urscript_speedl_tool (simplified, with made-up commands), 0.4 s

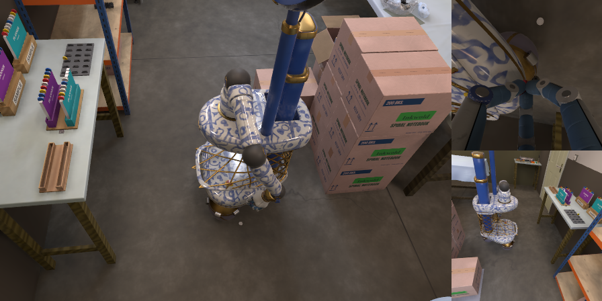R 224 1632 857, -39 90 19, -46 -1 -89, 0, tips 0 -10 145, 7 3 145, -7 3 146. Base. Camera 1915, 4 80 59, 100 -6 0

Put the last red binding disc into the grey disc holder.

speedl(in_tool([0.000, 0.011, -0.013, 0.00, 0.00, 0.00]), a=5)
rq_move(231)
set_thumb([0.000, 0.000, 0.000])
set_index([0.000, 0.000, 0.000])
set_middle([0.000, 0.000, 0.000])
set_base([0.000, 0.000, 0.000])
